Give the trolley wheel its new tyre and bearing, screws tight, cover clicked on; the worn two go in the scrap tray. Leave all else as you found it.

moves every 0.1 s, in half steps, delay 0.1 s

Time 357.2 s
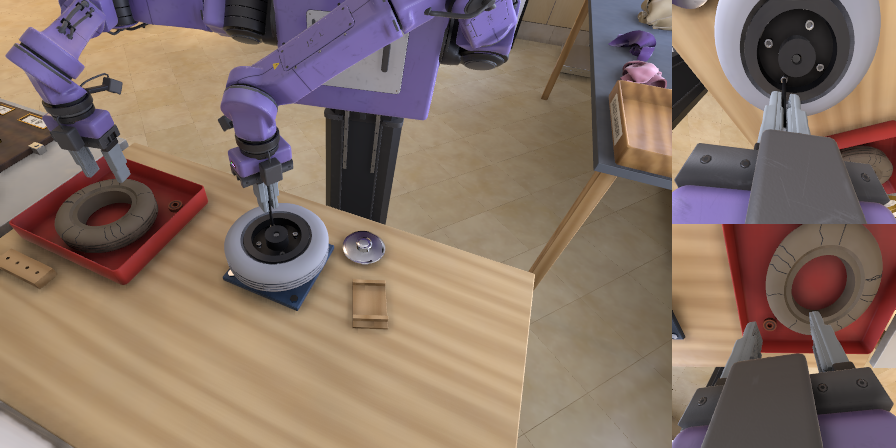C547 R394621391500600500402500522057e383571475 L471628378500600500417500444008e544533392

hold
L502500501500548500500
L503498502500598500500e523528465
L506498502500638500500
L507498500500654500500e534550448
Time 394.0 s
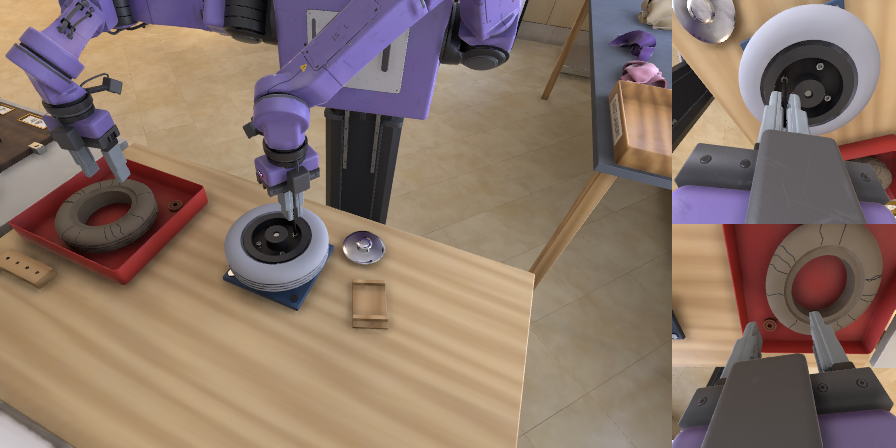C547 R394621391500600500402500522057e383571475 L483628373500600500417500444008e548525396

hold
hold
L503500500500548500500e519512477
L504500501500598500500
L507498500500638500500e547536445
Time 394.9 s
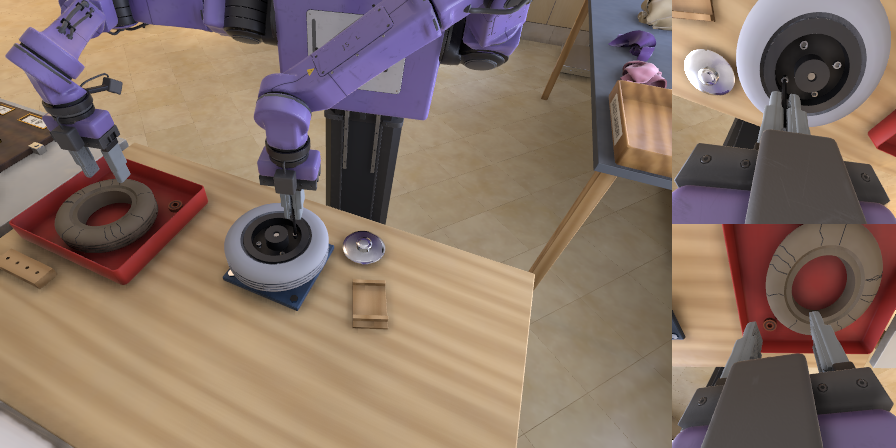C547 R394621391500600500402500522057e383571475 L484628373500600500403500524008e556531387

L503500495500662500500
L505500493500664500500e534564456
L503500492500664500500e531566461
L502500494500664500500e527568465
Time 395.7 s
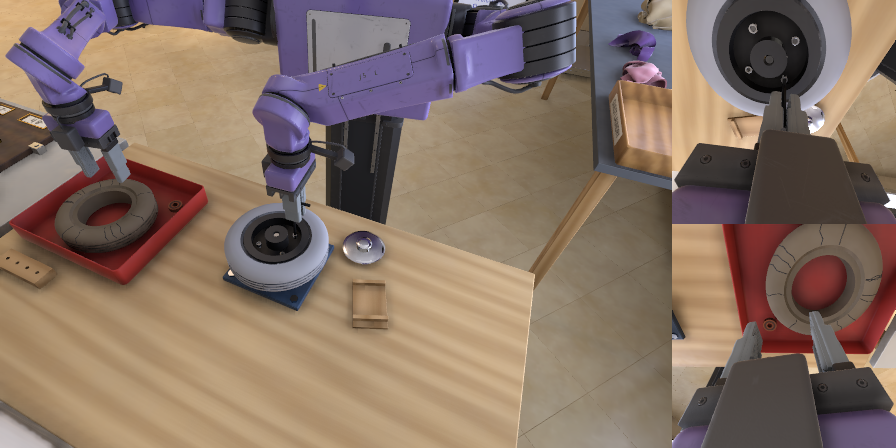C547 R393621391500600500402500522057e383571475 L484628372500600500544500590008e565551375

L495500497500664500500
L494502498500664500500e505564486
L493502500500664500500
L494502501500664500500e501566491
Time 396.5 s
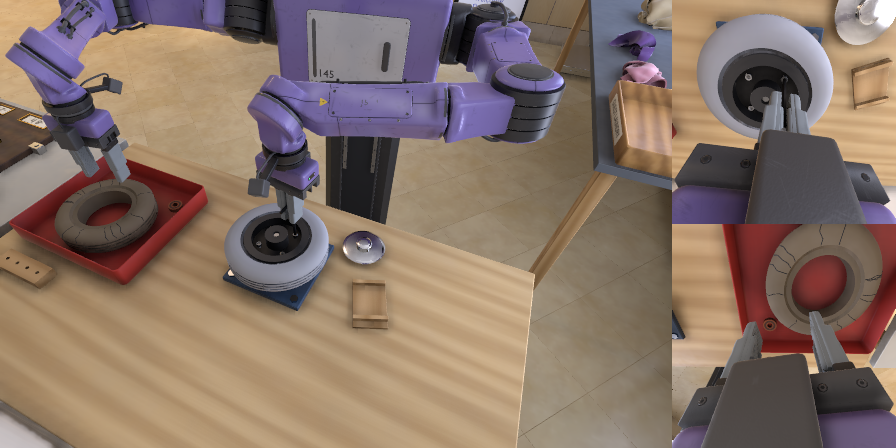C547 R394621391500600500402500522057e383571475 L483628371500600500578500438008e567570371

L498500506500656500500e496556502
L498494506500614500500
L500488503500558500500
L500486500500480500500
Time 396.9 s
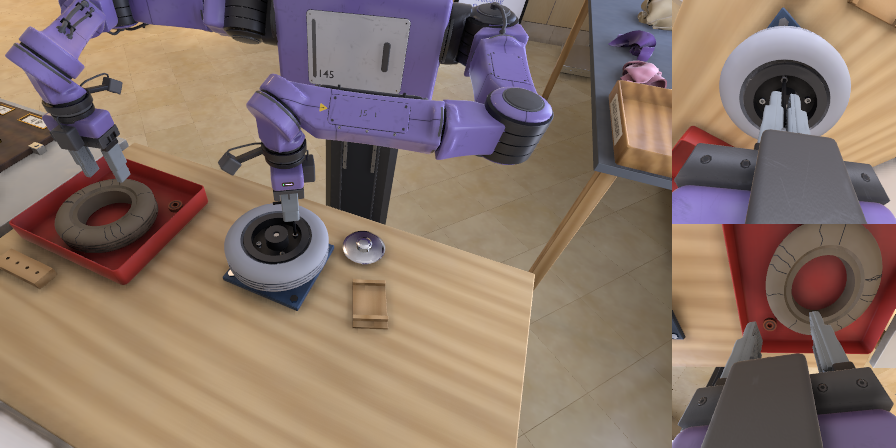C547 R394621391500600500402500522057e383571475 L482628372500600500507500400008e566579371

L500490497500412500500e504464498
L502496494500368500500e508454499
L503498495500348500500
L506498495500340500500e509444501
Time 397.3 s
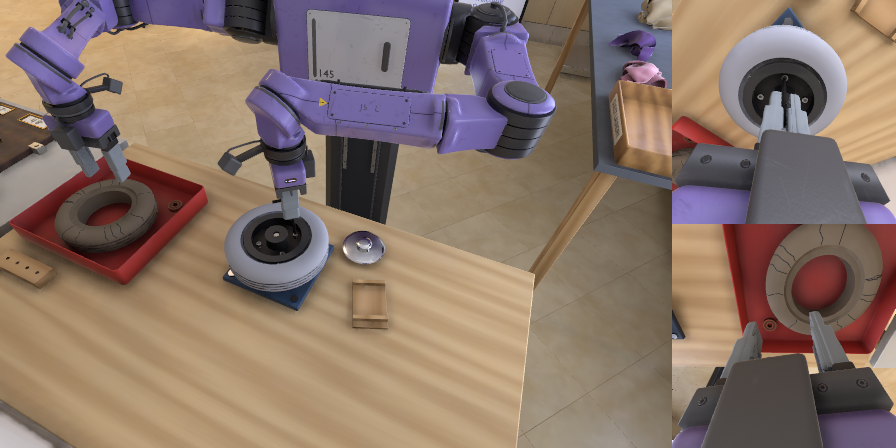C547 R394621391500600500402500522057e383571475 L482626372500600500535500406008e566574371

L505498496500338500500e505444503
L507498497500336500500
L506500499500336500500e501438508
L507500500500336500500
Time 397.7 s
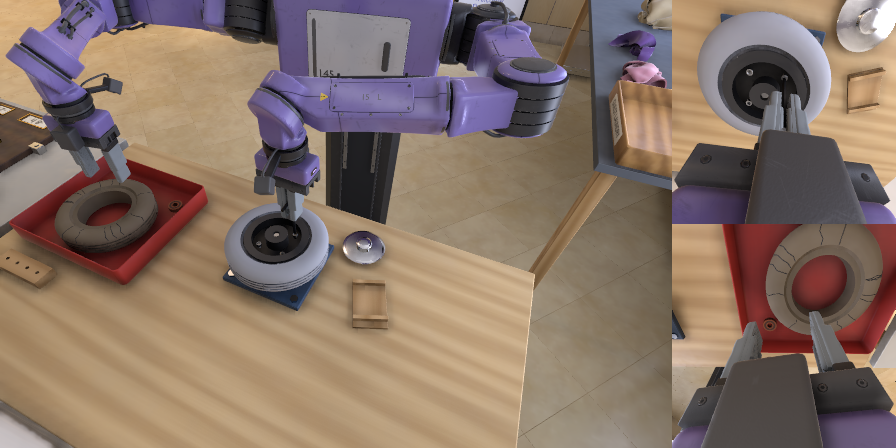C547 R394621391500600500402500522057e383571475 L483626371500600500594500466008e567565371

L506500502500336500500e498440513
L506498502500336500500
L505498503500336500500e492440519
L504498505500336500500
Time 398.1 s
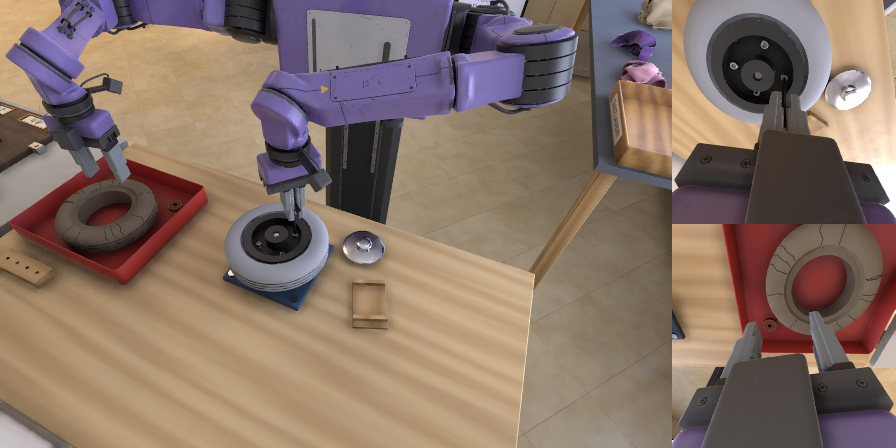C547 R394621391500600500402500522057e383571475 L484626371500600500585500552008e567555373

L504500505500336500500e484438526
L503500507502336501500
L501500506502336501500e478438534
L499498504502336501500
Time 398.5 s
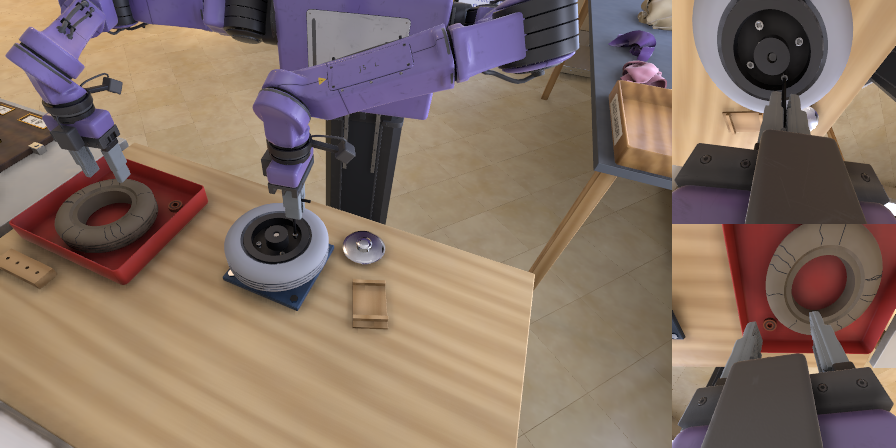C547 R394621391500600500402500522057e383571475 L484626372500600500513500599008e564545377

L497498505500336500500e468440541
L498498503501336498500
L496498502500334500500e462444549
L496498502500334500500
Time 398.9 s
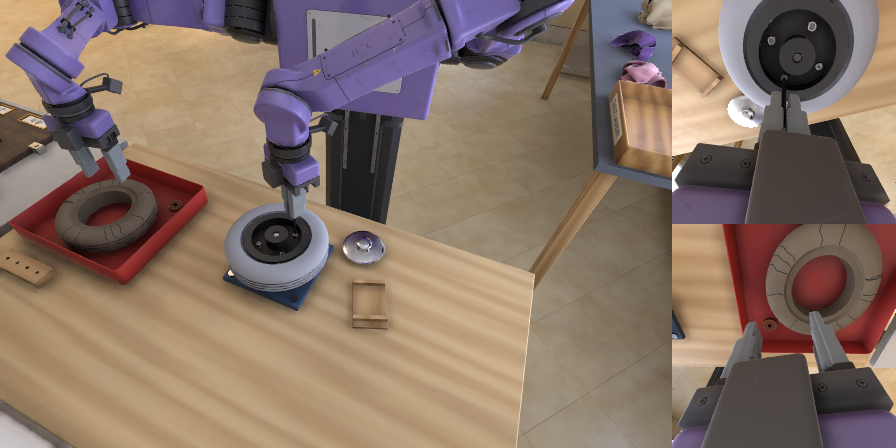C547 R394621391500600500402500522057e383571475 L484626373500600500431500573008e560535383

L494498501500336500500
L494498498500336500500e452456559
L495500497500344500500
L497500498500386500500
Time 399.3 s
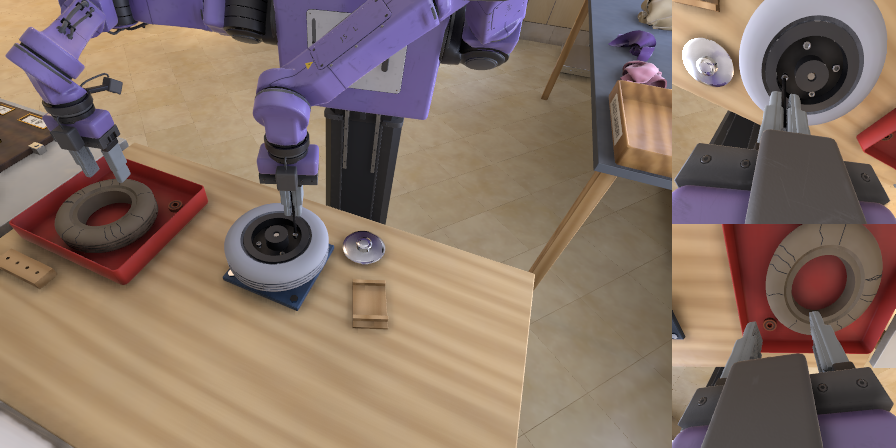C547 R394621391500600500402500522057e383571475 L483626373500600500400500492008e552527392

L498500499499434502500
hold
hold
hold
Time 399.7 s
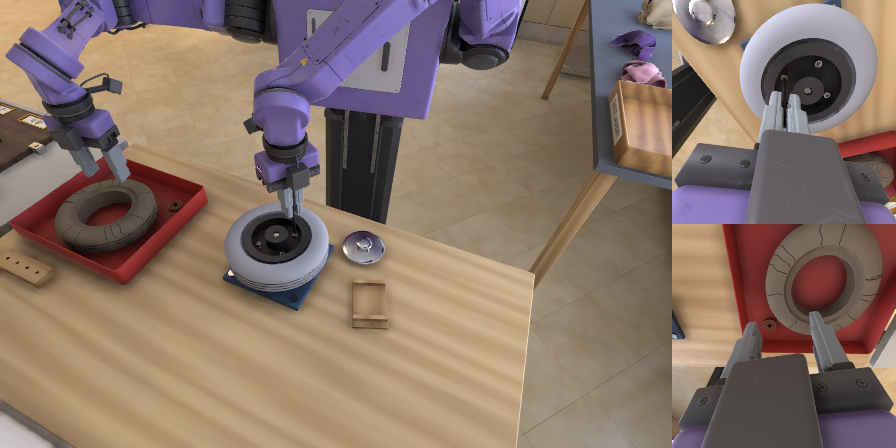C547 R393621391500600500402500522057e383571475 L483626373500600500416500445008e548524398

hold
hold
L500506500
L500512500
L501514498
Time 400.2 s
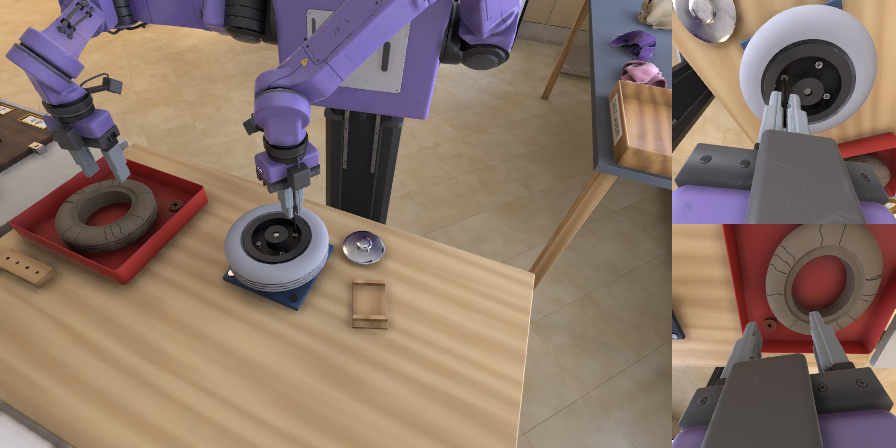C547 R394621391500600500402500522057e383571475 L483626373499600500417499444008e548524398

hold
L500504500
hold
hold
L502500501500548500500e519514477
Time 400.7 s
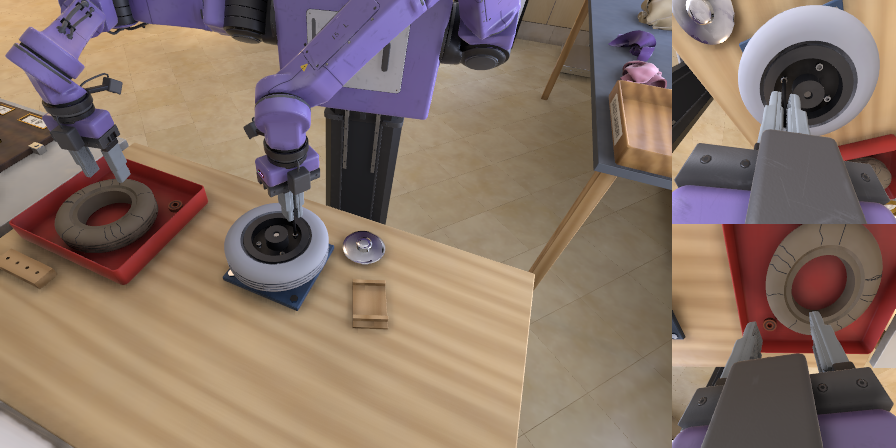C547 R394621391500600500402500522057e383571475 L483628373499600500417499444008e547524397

L503500502500598500500
L506500502500638500500
L507500500500654500500e549542439
L507500500500660500500
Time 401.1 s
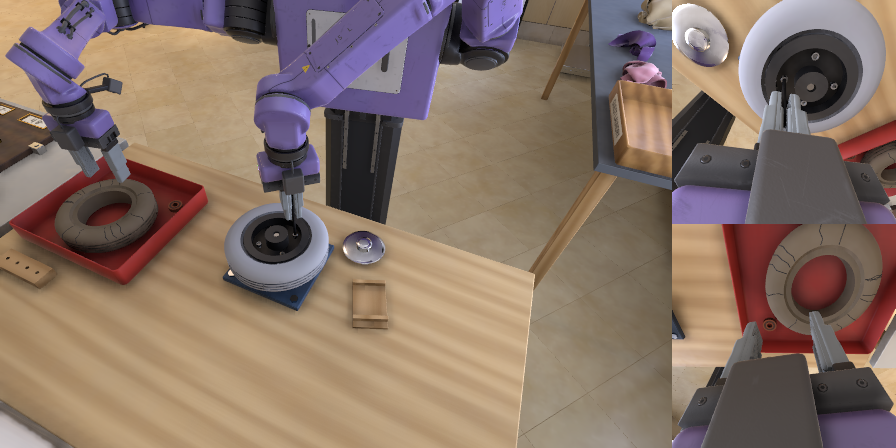C547 R393621391500600500402500522057e383571475 L483628373500600500402500481008e551527393

L507500497500662500500e546556439
L505500496500664500500
L505500493500664500500e539564449
L503500492500664500500e534564456
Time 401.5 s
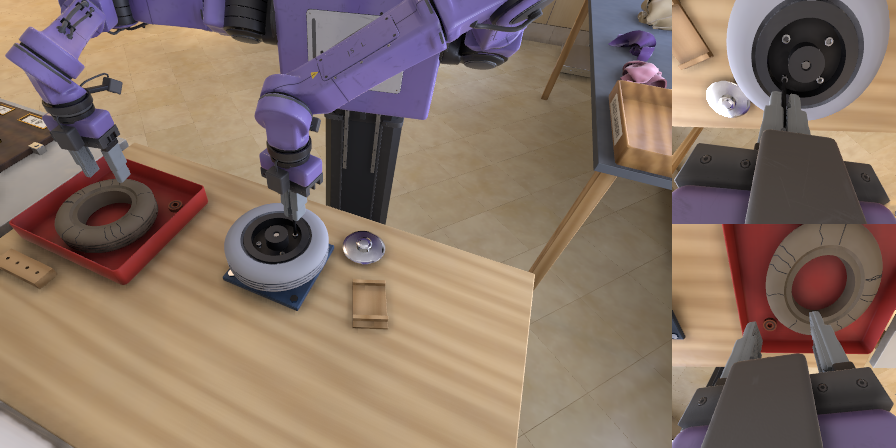C547 R394621391500600500402500522057e383571475 L484628373500600500423500563008e558535384

L503500492500664500500e532566459
L500500493499664502500e526566464
L499500494499664502500
L499500494499664502500e520566472
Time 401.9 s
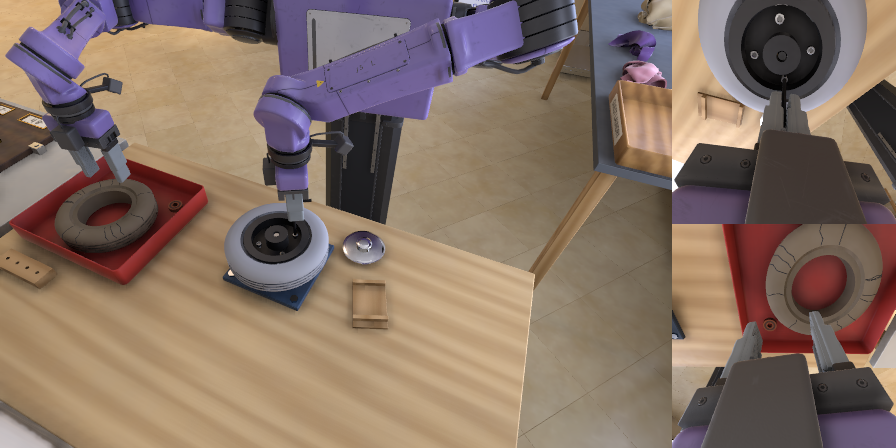C547 R394621391500600500402500522057e383571475 L484628372500600501501499600008e564545377

L498500496499664502500
L496500495500664500500e511570478
L495500497500664500500
L495502497500662500500e506568485
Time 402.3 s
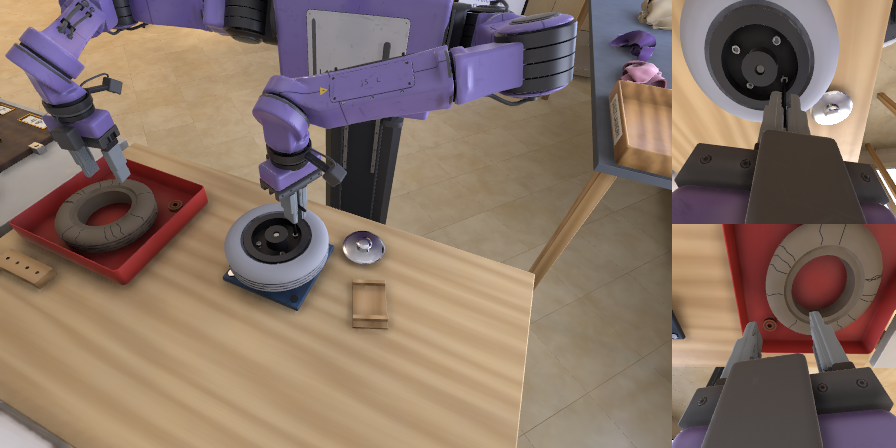C547 R394621391500600500402500522057e383571475 L484628371500600500579500562008e566555373

L494502498499664502500
L494502501499664502500e501560491
L493502503500664500500e502560494
L495502504500664500500
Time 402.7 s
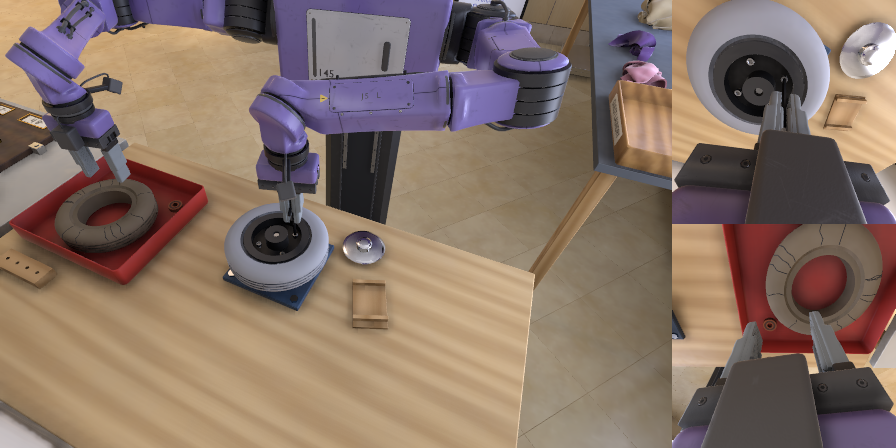C547 R394621391500600500402500522057e383571475 L483628371500600500597500478008e567565371

L495502504502664501500e498558496
L497502505500664500500e500560500
L498500506500656500500
L498494506500614500500
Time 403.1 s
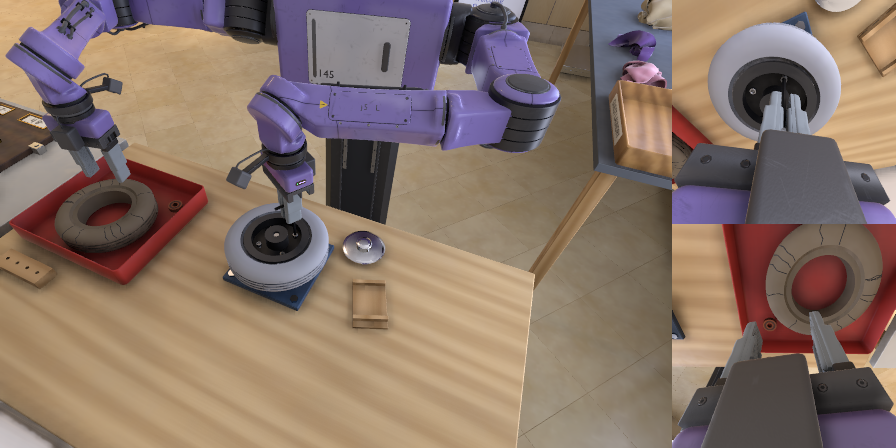C547 R394621391500600500402500522057e383571475 L482628371500600500544500410008e567574371

L499488504500558500500e494516501
L500486500500480500500e498488499
L501490498500412500500e501468498
L503494495500368500500e506452499
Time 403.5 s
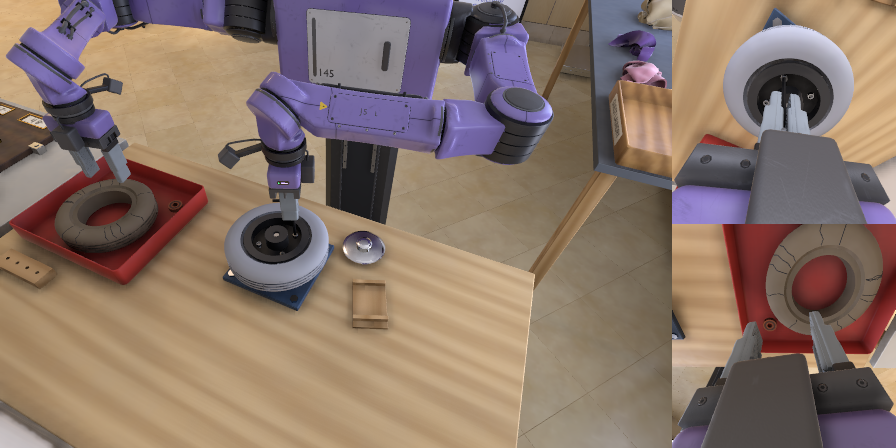C547 R394621391500600500402500522057e383571475 L482627372500600500503500400008e566577371

L503498495500348500500
L505498493500340500500e503444502
L505498496500338500500e504438505
L507498497502336501500
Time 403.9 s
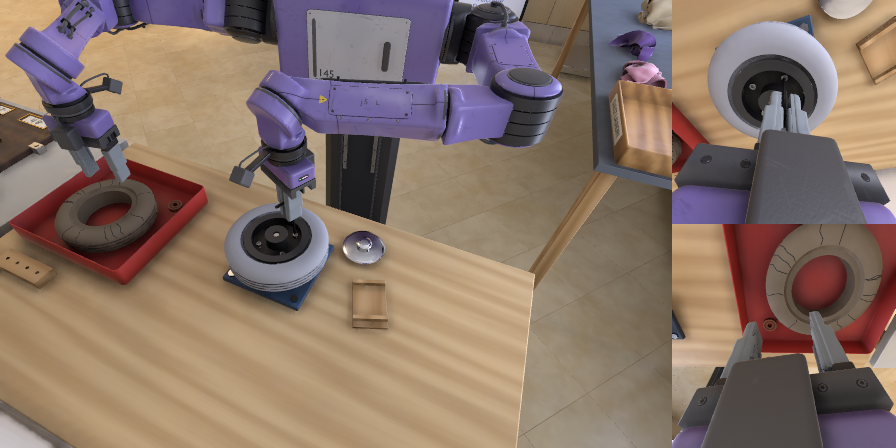C547 R394621391500600500402500522057e383571475 L483626371500600500570500429008e567569371

L508500499500336500500e503436510
L507500500500336500500
L507500500500336500500e498442513
L505498503500336500500
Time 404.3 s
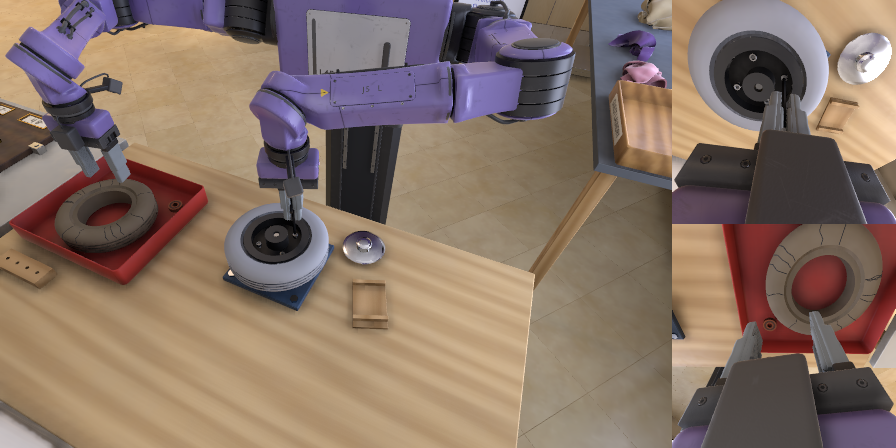C547 R394621391500600500402500522057e383571475 L484626371500600500600500510008e567559372

L505498503500336500500e492442519
L504498505500336500500
L504500505500336500500e486438527
L503500507502336501500
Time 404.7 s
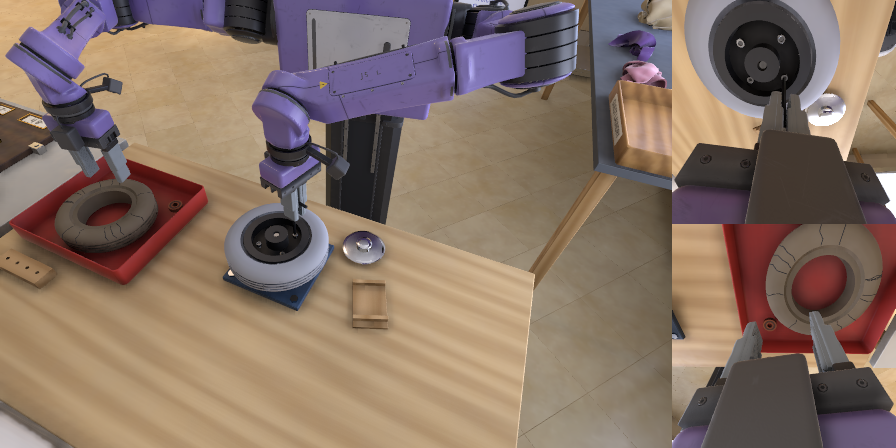C547 R394621391500600500402500522057e383571475 L484626371500600500555500584008e566550375

L501500506502336501500e476438534
L499498504502336501500
L498498503500336500500e467440543
L495498504500336500500
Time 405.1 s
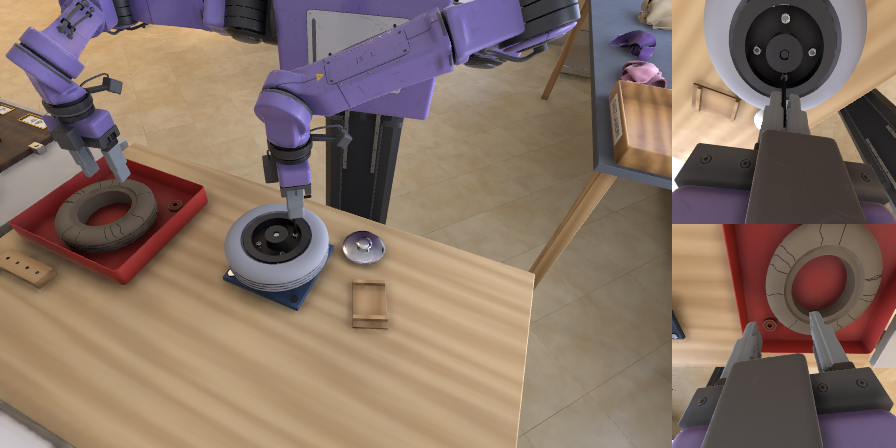C547 R394621391500600500402500522057e383571475 L484626372500600500469500595008e562539380

L495498504500336500500e458446551
L494498501500334500500
L496498499500334500500e456454557
L497500498500336500500
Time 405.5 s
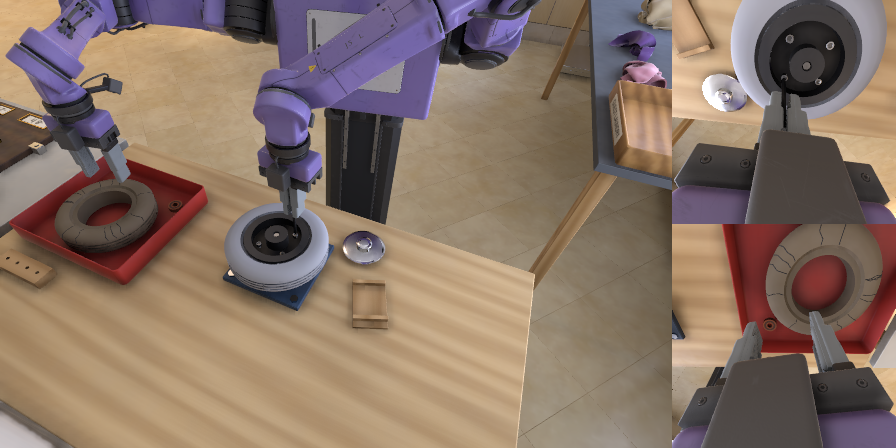C547 R394621391500600500402500522057e383571475 L484626373500600500407500536008e556530388

L495500497500344500500
L497500498500386500500
L497498498500434500500
hold
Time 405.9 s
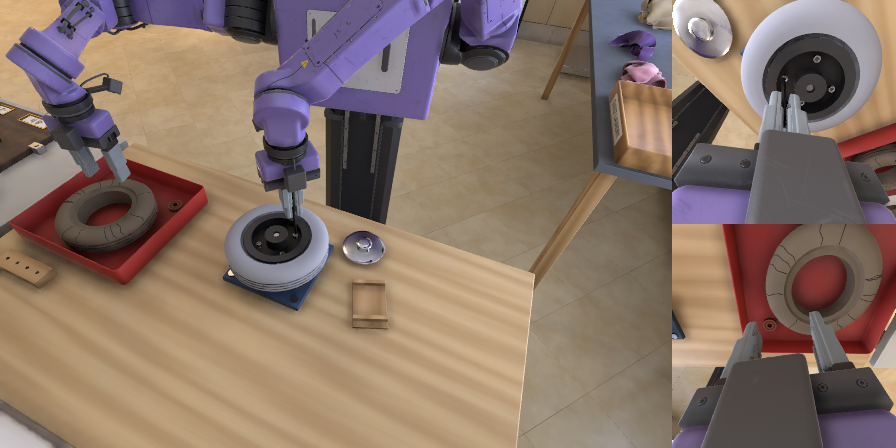C547 R394621391500600500402500522057e383571475 L483626373500600500411500455008e548524397

hold
hold
hold
hold
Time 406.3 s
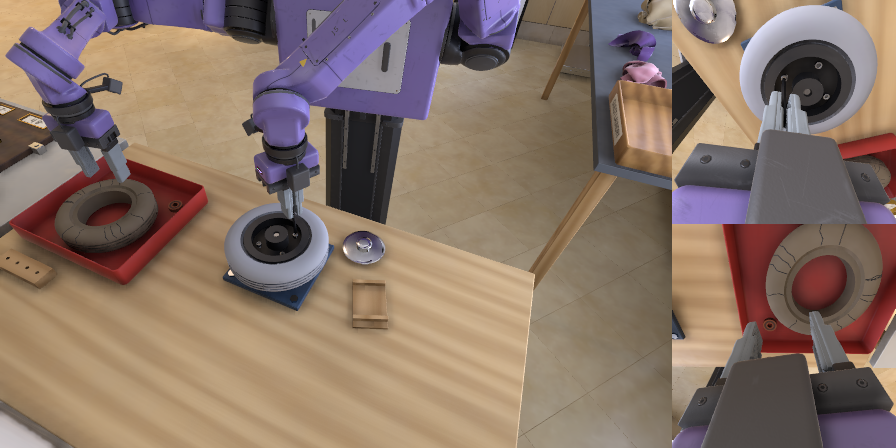C547 R394621391500600500402500522057e383571475 L483626373500600500417500444008e547524399

L500502500
L500504500
L500510500
L500514500
L500514500
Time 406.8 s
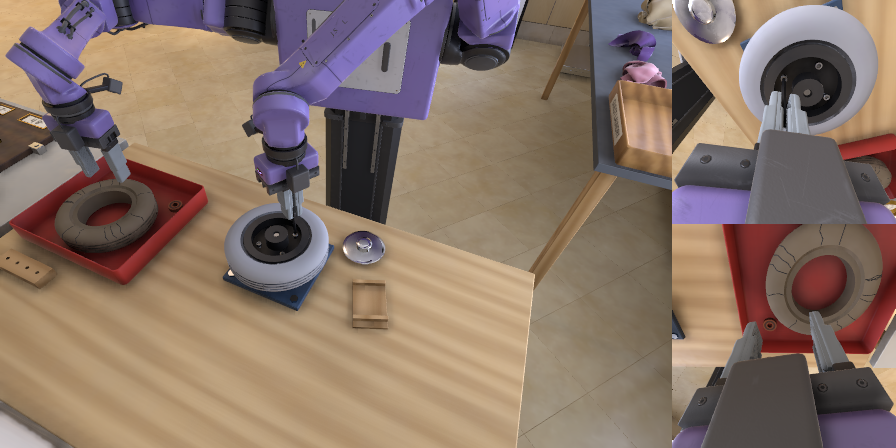C547 R394621391500600500402500522057e383571475 L483627373500600500417500445008e547524399

hold
L500504500
hold
hold
L502500501500548500500e520510475
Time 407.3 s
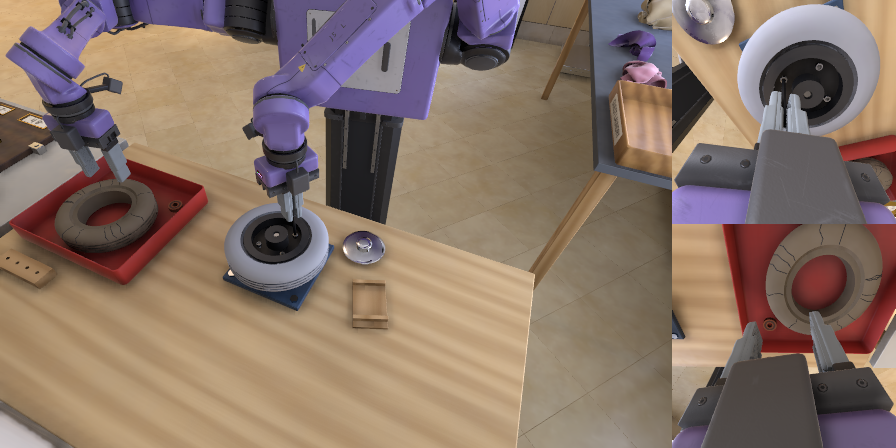C547 R394621391500600500402500522057e383571475 L482628373500600500417500445008e546525398

L503500502500598500500
L506500502500638500500
L507498500502654501500e550540440
L507498500502660501500
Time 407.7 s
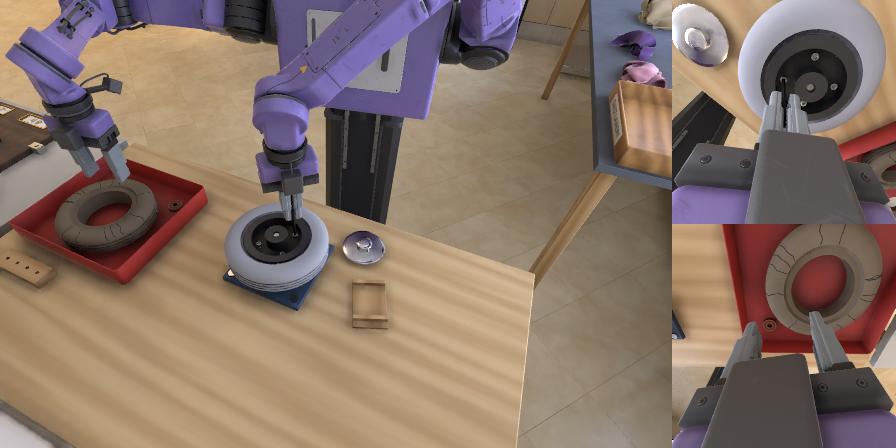C547 R393621391500600500402500522057e383571475 L483628373500600500402500481008e550527394

L507500500500662500500e550552440
L507500497500664500500
L505500496500664500500e543562447
L505500493500664500500
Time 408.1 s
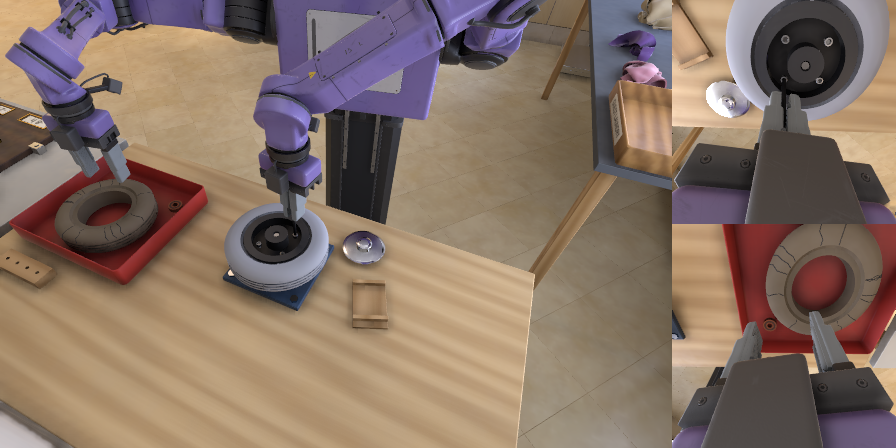C547 R393621391500600500402500522057e383571475 L484628373500600500423500563008e558534385

L505500493499662502500
L503500492499664502500e531564463
L500500493499664502500e527568465
L499500494500664500500
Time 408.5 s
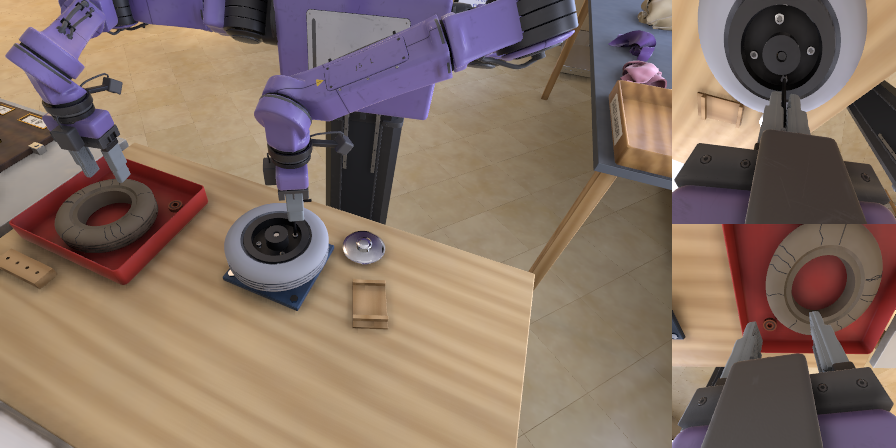C547 R394621391500600500402500522057e383571475 L485628372500600500501500600008e563544378

L497500493500664500500e516566474
L496500495500664500500
L496500495500664500500e511566481
L495500497500664500500
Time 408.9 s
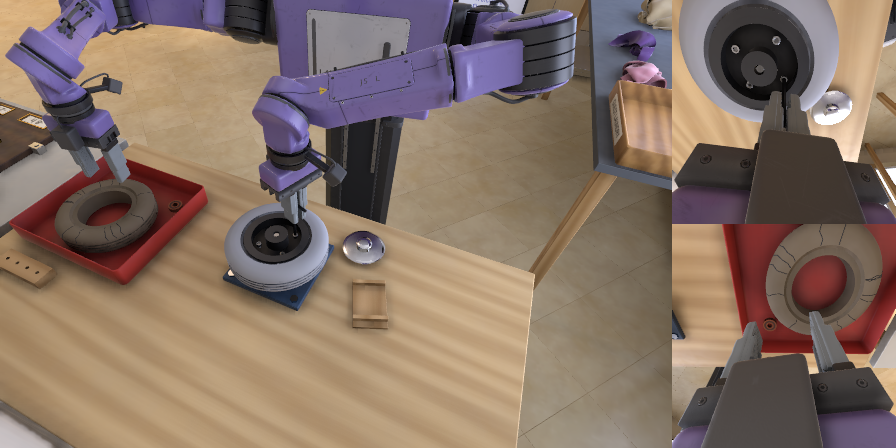C547 R394621391500600500402500522057e383571475 L484628371500600500578500562008e566554373

L494502498502664501500e502566487
L493502500502664501500
L493502503502664501500e503562492
L495502504499664502500e499562494
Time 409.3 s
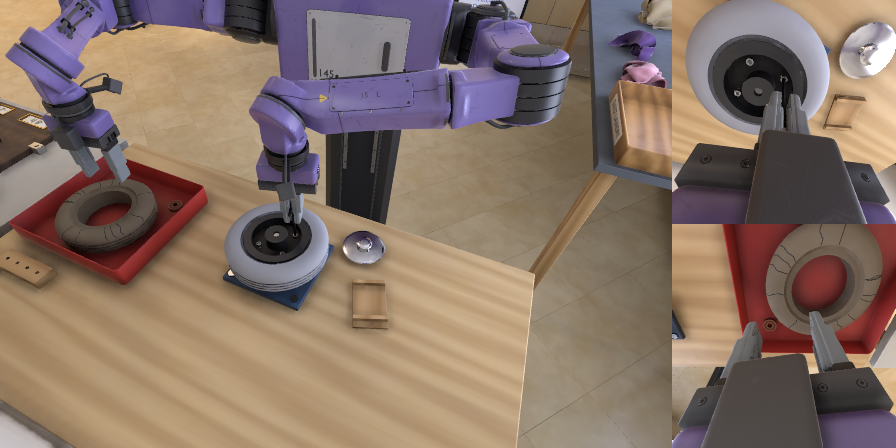C547 R394621391500600500402500522057e383571475 L483628371500600500598500478008e567564371

L495502504499664502500
L495502507500664500500e496560499
L498500506500656500500e494558501
L498494506500614500500
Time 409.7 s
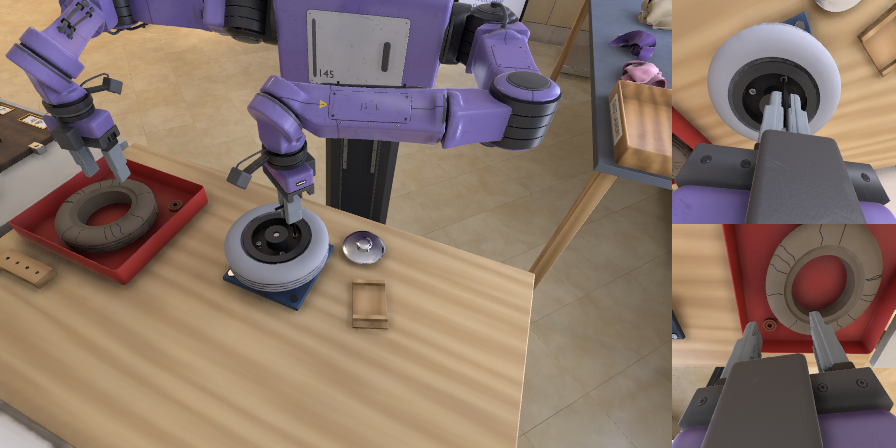C547 R394621391500600500402500522057e383571475 L482628371500600500544500410008e566573371

L500488503500558500500
L500486500500480500500
L501490498500412500500e503464500
L502496494500368500500e503454500
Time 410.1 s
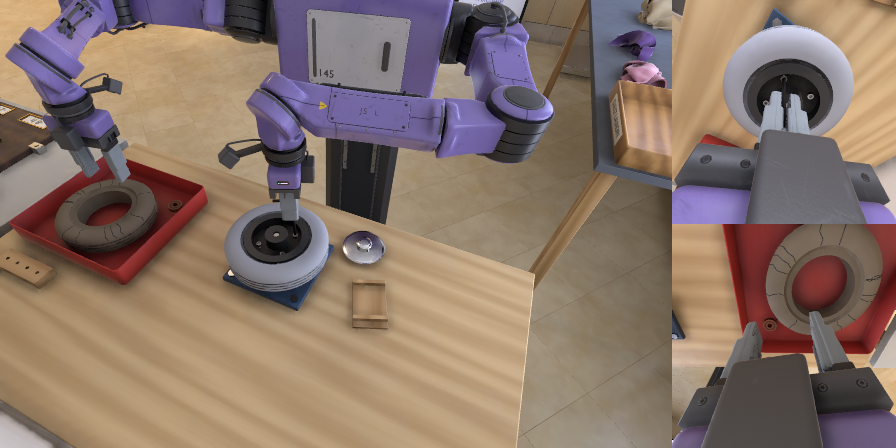C547 R394621391500600500402500522057e383571475 L482627372500600500503500400008e566577371

L503498495502348501500
L506498495500340500500e508442503
L508498496500338500500e504440505
L507500497500336500500e504438508
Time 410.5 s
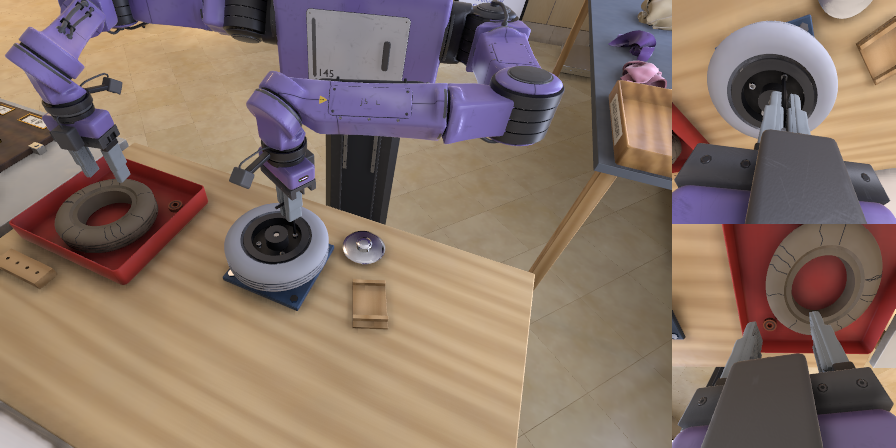C547 R394621391500600500402500522057e383571475 L483626371500600500570500429008e567569371

L506500499500336500500e500438510
L507500500500336500500
L506498502500336500500e497438515
L507498505500336500500
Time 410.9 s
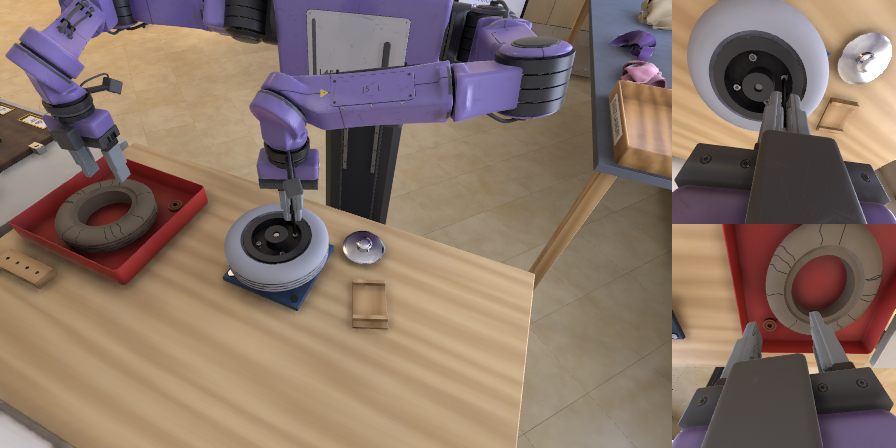C547 R394621391500600500402500522057e383571475 L484626371500600500600500510008e567559372

L505498506500336500500e492438521
L504500505500336500500e487438525
L504500505502336501500
L501500506502336501500e477436533
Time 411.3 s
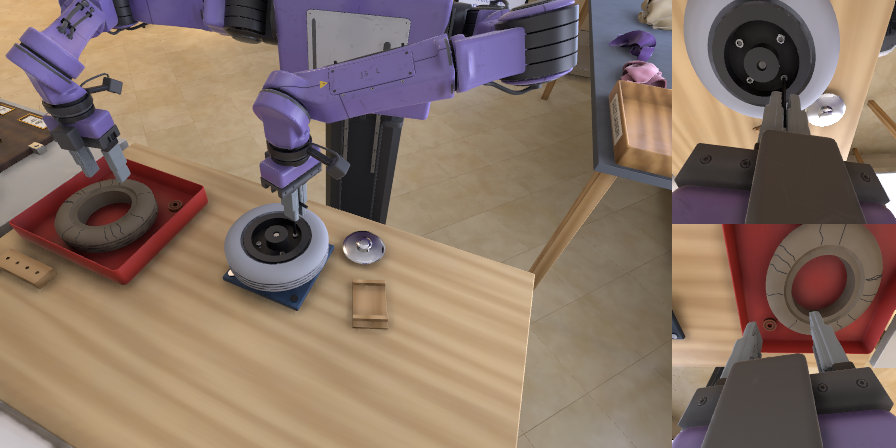C547 R394621391500600500402500522057e383571475 L484626372500600500555500584008e565549375

L501498506502334501500
L498498506500336500500e468438541
L497498505501336498500
L495498504501336498500e461446548
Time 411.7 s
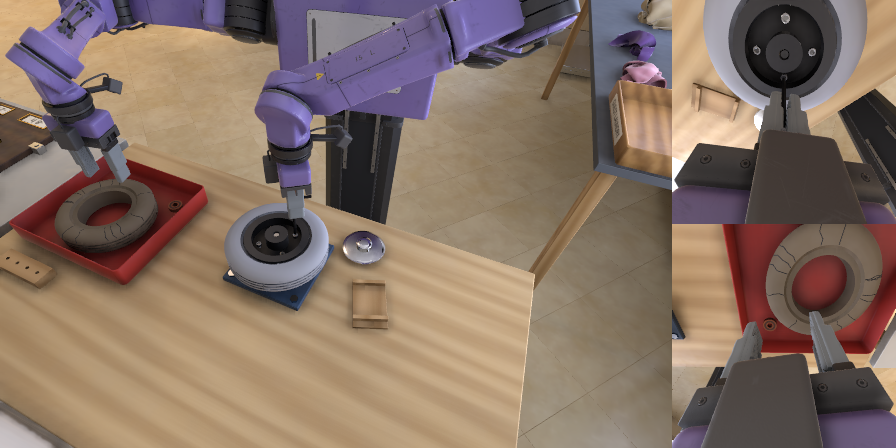C547 R394621391500600500402500522057e383571475 L484626373500600500469500595008e561538381

L494498501500336500500
L493498500500336500500e456452555
L494500498500336500500
L494500498500336500500e452462559
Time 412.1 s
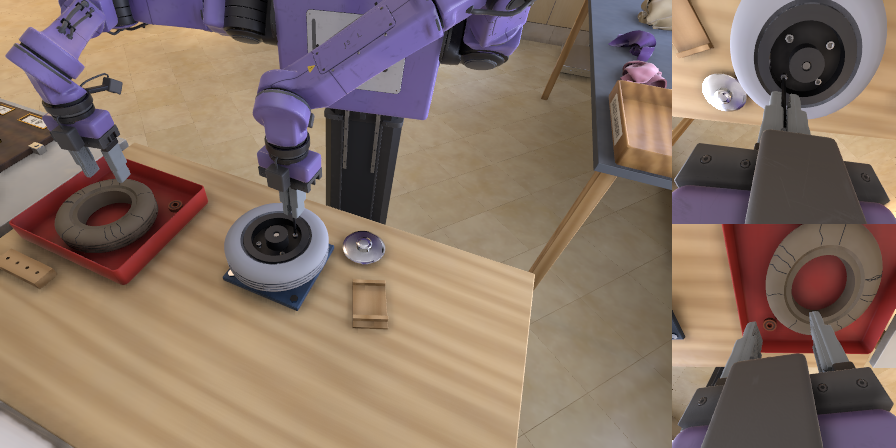C547 R394621391500600500402500522057e383571475 L484626373500600500407500536008e555530389

L495500497500344500500
L495498497499386502500
L498498496499434502500
hold
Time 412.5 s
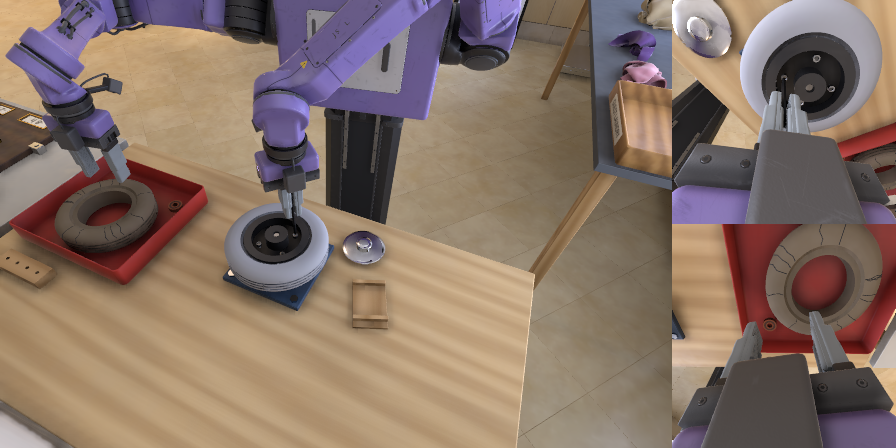C547 R393621391500600500402500522057e383571475 L483626373500600500411500455008e547524398

L501500498500490500500
hold
hold
hold
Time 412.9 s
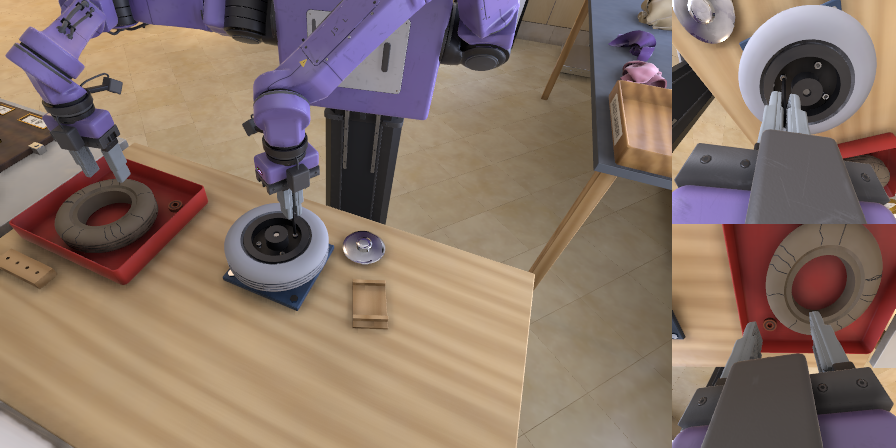C547 R394621391500600500402500522057e383571475 L483626372500600500417500444008e546524399

L500506503
L500514503
hold
L500508500
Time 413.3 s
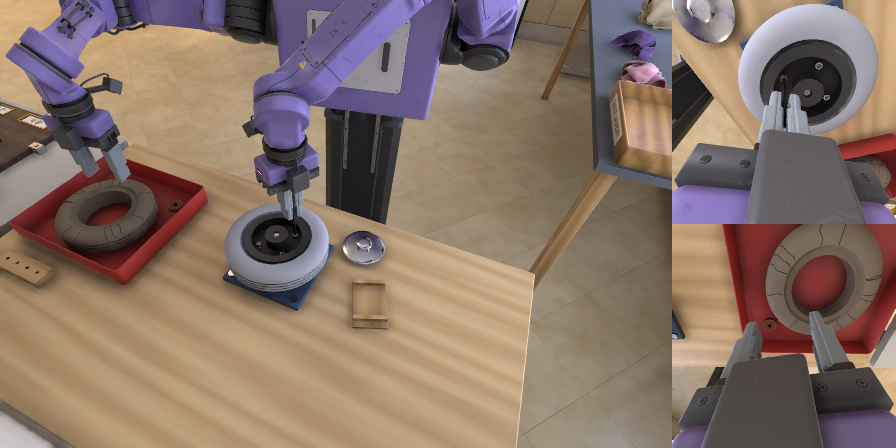C547 R394621391500600500402500522057e383571475 L483627373500600500417500444008e546524399

hold
hold
hold
L502500501500546500500e516510477
L503500502500592500500
